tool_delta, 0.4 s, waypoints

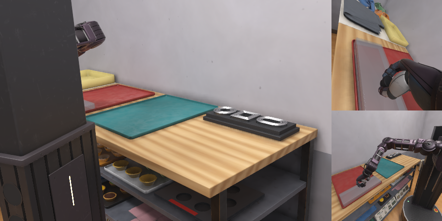R -485 381 1548, 0 100 1, 12 -1 99, 23, tips 13 22 104, 20 57 105, 6 58 105, -8 33 55, -18 33 50. Base. Camera 428, -2 29 96, 100 5 0

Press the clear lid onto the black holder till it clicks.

R499501468500500499480t500508499i500495499m500494499r500500496l500500497 B500500500
